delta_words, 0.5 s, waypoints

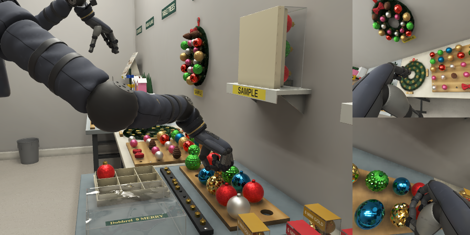R 119 317 839, 1 100 1, 98 -1 -18, 0, tips 17 40 103, 20 50 105, 6 44 66, -10 40 59, -21 39 54. L -297 -51 1284, 0 100 0, -73 0 -69, 96, tips 15 12 123, 21 -106 124, 4 -106 125, -13 -107 122, -28 -104 102. Base. Camera 377, 0 18 98, 100 0 0

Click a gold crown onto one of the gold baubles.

R left 1 up 9 near 1 tipnear 1 tipleft 1 open 13t501486504i498515503m500499505r500499504l500500505 L right 5 down 1 away 1 tipaway 0
